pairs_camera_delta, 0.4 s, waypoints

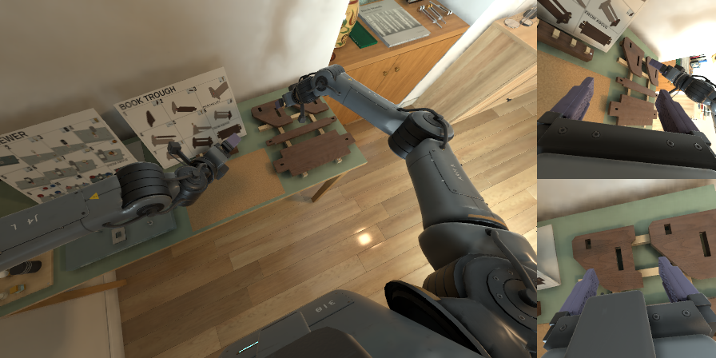R 87 -346 797, -24 -23 94, 92 -37 14, 94. L -133 -94 557, 20 -53 83, 70 -51 -50, 94. Base. Camera 763, 0 -36 -93

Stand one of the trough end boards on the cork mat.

R: position x=+0 y=+19 z=+51 rotation rx=+0.0 ry=+0.1 rz=+0.2 | L: position x=+0 y=+19 z=+51 | base forward=+0 left=+0 turn_left=+0.0
